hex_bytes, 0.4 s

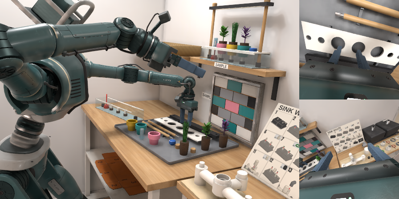R 119 93 754, 90 40 15, 16 0 -99, 110. L 209 449 1392, -1 100 -1, -54 0 84, 46. Base. Camera 517, 1 24 97, 100 -5 0

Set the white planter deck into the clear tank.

8008008008008008000007F67D182D800800800954800800800
